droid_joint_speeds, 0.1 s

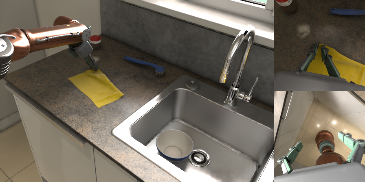R joints 107 40 -72 83 -72 98 -112, 510 14 1150, 0 0 -100, 0 -100 0, 138. L joints 32 94 -55 37 116 -49 -10, 360 1036 942, 31 37 -88, 66 -75 -9, 18. Torso joints 389. Camera 443 2 1580, 10 79 -61, 99 -9 4

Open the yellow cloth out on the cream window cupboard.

[0.00, 0.00, 0.00, 0.00, 0.00, 0.00, 0.00, 0.00, 0.24, -0.25, 0.16, -0.68, -0.10, -0.32, -0.44, 0.87, 0.000]
